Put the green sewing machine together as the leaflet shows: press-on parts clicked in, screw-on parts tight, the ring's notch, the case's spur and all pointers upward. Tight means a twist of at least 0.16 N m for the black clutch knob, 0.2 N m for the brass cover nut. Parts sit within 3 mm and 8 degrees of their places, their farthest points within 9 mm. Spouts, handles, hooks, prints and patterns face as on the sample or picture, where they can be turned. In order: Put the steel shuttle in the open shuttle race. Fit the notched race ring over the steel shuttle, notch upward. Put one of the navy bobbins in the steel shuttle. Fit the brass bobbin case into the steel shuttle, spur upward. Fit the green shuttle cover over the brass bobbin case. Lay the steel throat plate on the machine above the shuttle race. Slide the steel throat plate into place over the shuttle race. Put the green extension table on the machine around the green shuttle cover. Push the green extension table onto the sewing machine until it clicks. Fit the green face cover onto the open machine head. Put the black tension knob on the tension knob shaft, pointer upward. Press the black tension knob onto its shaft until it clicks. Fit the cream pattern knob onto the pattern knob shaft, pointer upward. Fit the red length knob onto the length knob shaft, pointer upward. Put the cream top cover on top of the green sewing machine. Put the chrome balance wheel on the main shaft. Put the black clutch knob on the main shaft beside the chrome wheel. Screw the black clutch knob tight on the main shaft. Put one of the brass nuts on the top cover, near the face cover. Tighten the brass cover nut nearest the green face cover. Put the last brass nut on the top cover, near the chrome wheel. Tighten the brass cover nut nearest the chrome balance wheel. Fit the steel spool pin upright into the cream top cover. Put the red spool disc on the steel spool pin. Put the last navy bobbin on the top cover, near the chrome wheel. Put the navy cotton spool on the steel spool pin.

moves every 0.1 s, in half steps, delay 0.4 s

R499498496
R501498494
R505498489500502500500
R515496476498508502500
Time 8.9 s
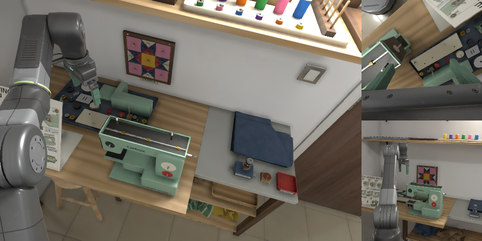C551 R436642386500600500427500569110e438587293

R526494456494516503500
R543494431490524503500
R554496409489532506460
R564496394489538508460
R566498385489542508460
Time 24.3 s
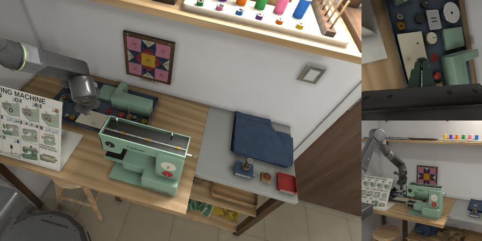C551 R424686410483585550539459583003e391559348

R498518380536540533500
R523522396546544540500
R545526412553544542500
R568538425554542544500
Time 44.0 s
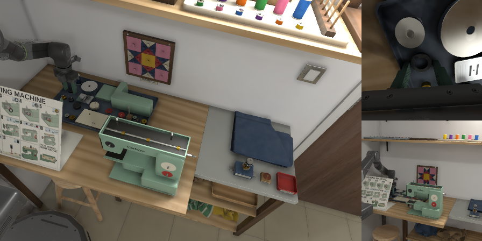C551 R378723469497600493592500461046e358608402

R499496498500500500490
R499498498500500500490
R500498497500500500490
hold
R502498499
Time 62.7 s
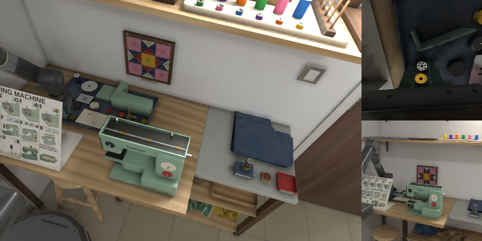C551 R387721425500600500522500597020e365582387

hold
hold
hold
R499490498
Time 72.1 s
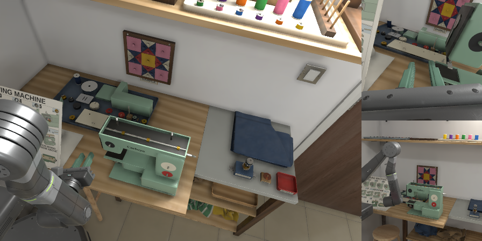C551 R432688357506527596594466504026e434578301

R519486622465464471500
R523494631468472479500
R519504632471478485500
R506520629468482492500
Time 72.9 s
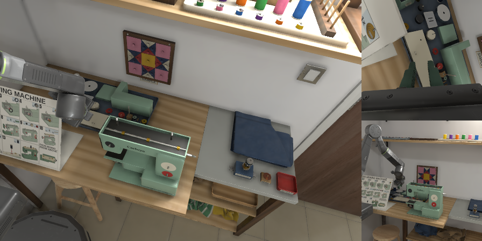C551 R424680401486581557545454576023e389554339

R420546590467506493500
R403538578471510492500
R391532569475510491500
R386526558481510492500
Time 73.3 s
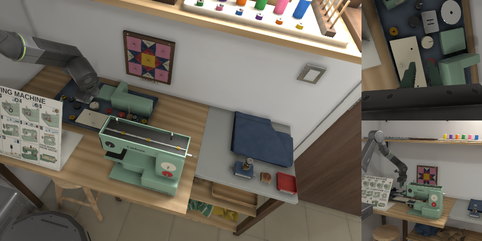C551 R420689428486593533538475589023e385565362

R386522548484510492500
R399520536488508491500
R417522524492506493500
R444526513495506496500
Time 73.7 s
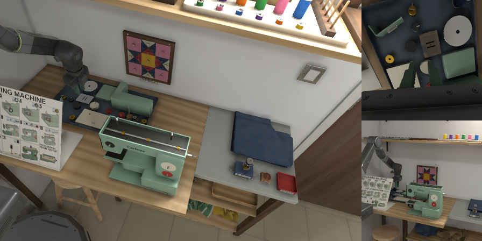C551 R400698446492599511542493591023e372576380

R469530506
R488524501
R497514500500500500500
R502504499
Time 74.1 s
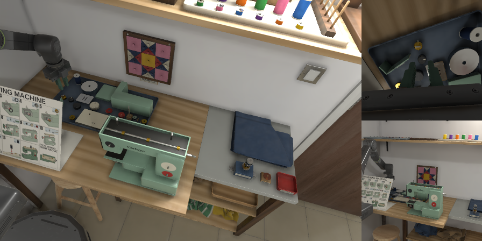C551 R376703455499600501547500588023e356584389

hold
hold
hold
hold
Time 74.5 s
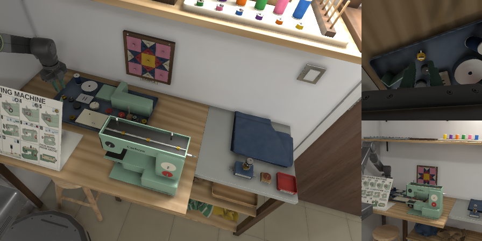C551 R374708456500600500548500588023e355586391

R502498496
R504498495
hold
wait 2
R498504497500504500500
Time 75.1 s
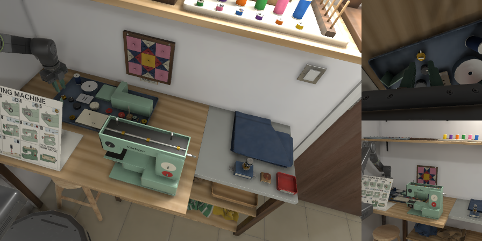C551 R374708456500600500548500588023e355586391

R498512497502506499500
R498528497502506499500
R499540496500506500500
R500542497
R500534500
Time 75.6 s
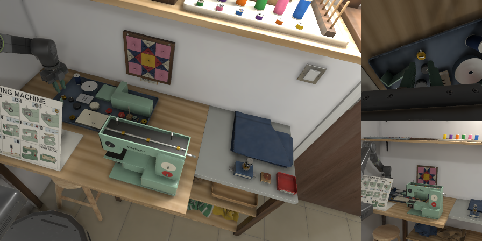C551 R374709455500600500550500587023e355586391

R499522498
R500510497
R500504497
hold
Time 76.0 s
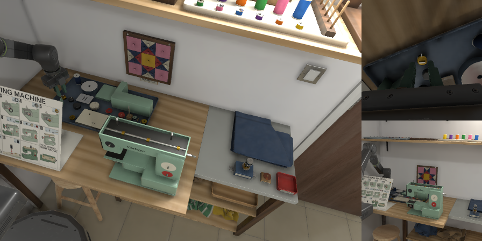C551 R374716455500600500553500585023e355590394

hold
R502498499500500500477
hold
hold
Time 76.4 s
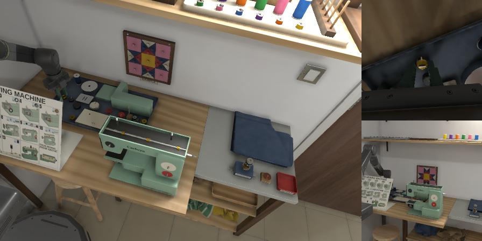C551 R374720455500600500553500585023e355593395

hold
hold
hold
hold
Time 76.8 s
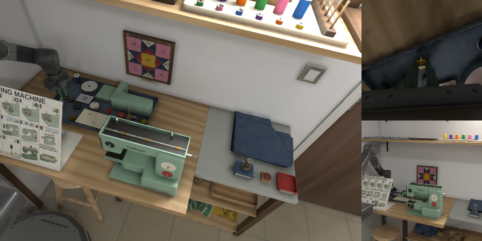C551 R374720455500600500553500585013e355593395

hold
R499490498
R500480497
R503462498
R509450495501500502500
R524454492502498503500
R545466486504496505500
R573474476505494506500
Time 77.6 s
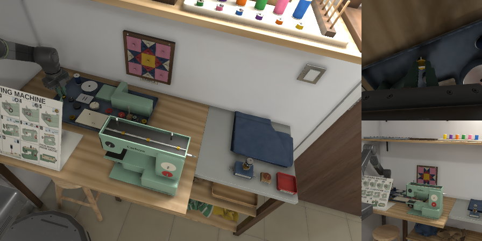C551 R374717455500600500553500585013e355591394

R594476468509492508500
R605472456512490509500
R610468445516490508500
R605462436519490508500
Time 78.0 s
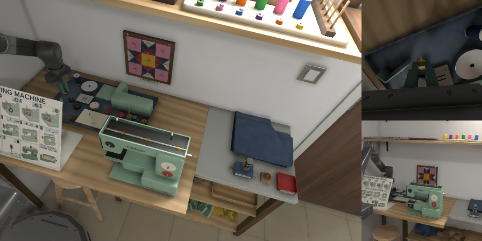C551 R381708453498600502551499586013e359585390

R597456430522490508500
R583450418526492508500
R569446409531494507500
R548442399534498504500
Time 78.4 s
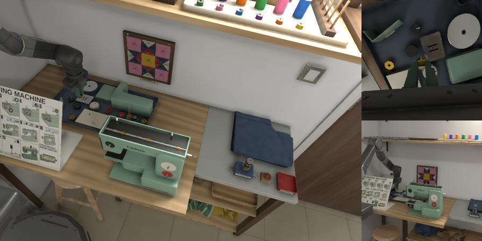C551 R407701441490598514544492589013e377576379

R532444391535500503500
R513450383532504503500
R499460382531510504500
R487472379529514505500
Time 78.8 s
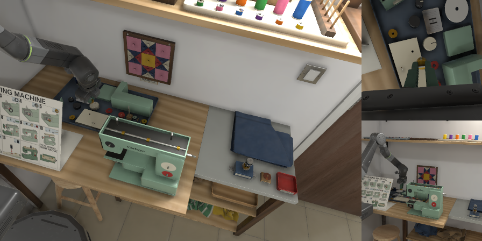C551 R422690422484592535541474587013e388564360

R482484375526518508500
R477498376524522512500
R478510378526526518500
R488518383532532525500
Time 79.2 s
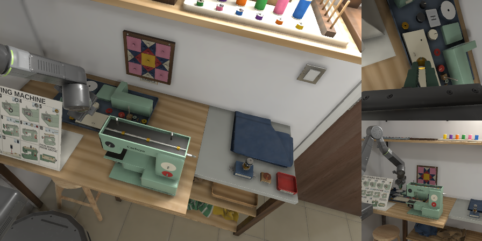C551 R423681396485581557548455575013e390553338

R503522389539538533500
R525524402547542537500
R549528414552544538500
R572542426552544538500
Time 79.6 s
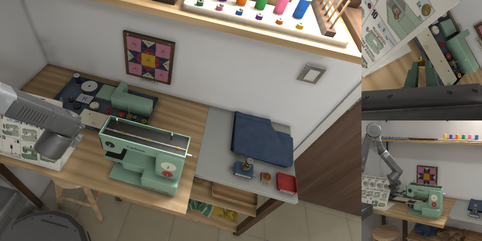C551 R420682373489568573564449557013e395552325

R585554439551540539500
R589566459547534537500
R587574475540528535500
R573570496530522530500
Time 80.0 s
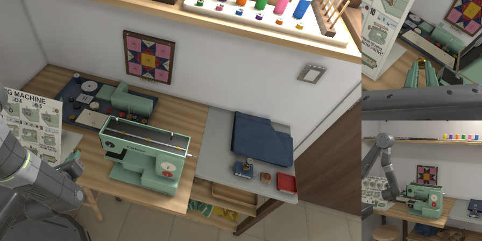C551 R427688352501536593590458515013e425569303

R557560512522516521500
R540540525514508515500
R525522532506504508500
R512508526501502504500
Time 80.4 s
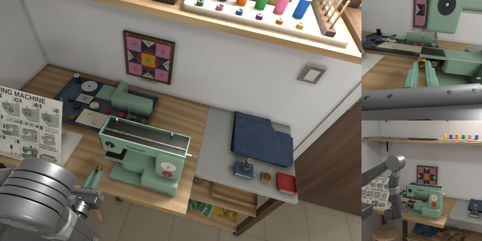C551 R447703344519507598597485483013e447602285

R505502516
R501500507500500500500
hold
R498498501
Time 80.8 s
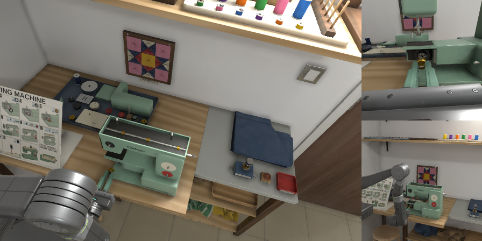C551 R455710349524500597597496476013e454617288

hold
hold
hold
R497500502
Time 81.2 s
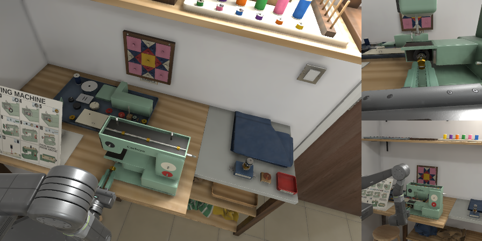C551 R455710350524500597597497476013e454617290

R495500504
hold
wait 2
R500500503
R501498507
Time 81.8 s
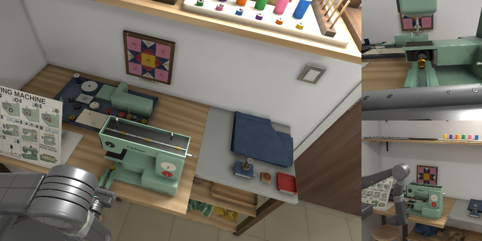C551 R455711351524500597597497476013e454617290

R503498510
R503498510
R503498510
R501498512
R501500512
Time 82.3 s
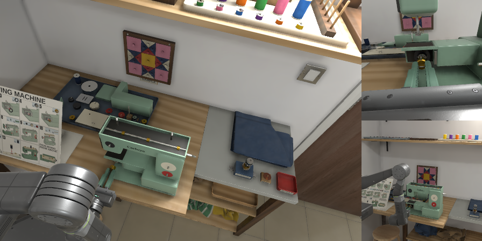C551 R455710352524500597597497476013e454617291

R501500512
R501498512
R500498510
R499500508
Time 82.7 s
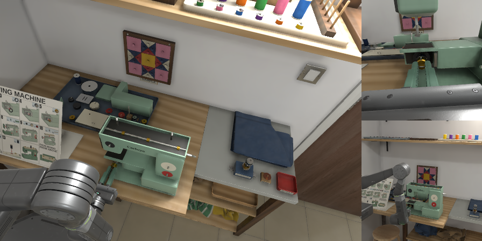C551 R456710354524500597597497476013e454617294

R501500507
R501498507
R501498507
R499500506
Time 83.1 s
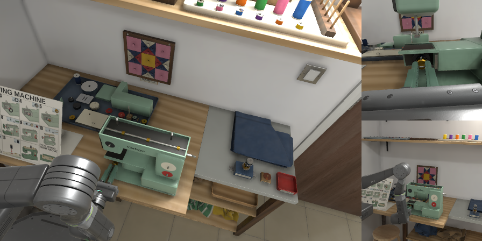C551 R457710356524500597597497476013e455617296

R499500506
R499498506
hold
R498498504
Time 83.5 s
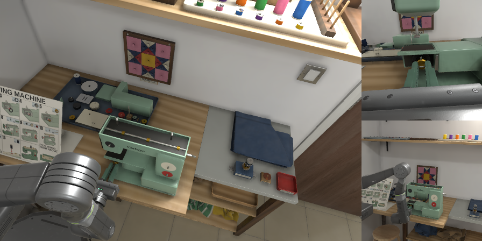C551 R457710358524500597597497476013e455617297

R498496504
R499498506
hold
R500498503
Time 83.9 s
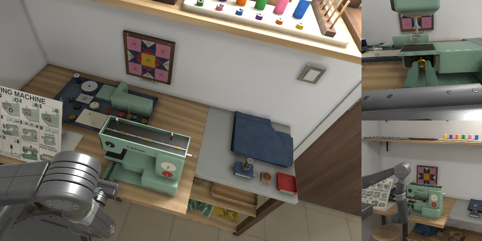C551 R457710358524500597597497476013e455617298

R500500503
hold
R499500506
R499500506
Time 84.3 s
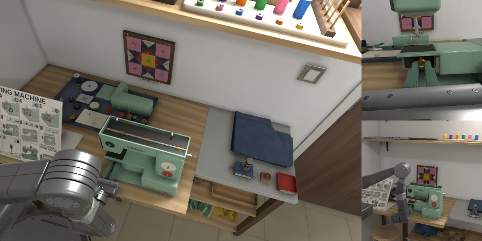C551 R457710359524500597597497476013e455616299

R499500506
hold
R500500503
R500498503
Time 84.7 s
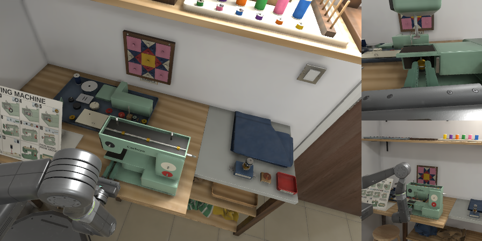C551 R458710360524500597597497476013e455617299

R499498506
R501500507
hold
hold
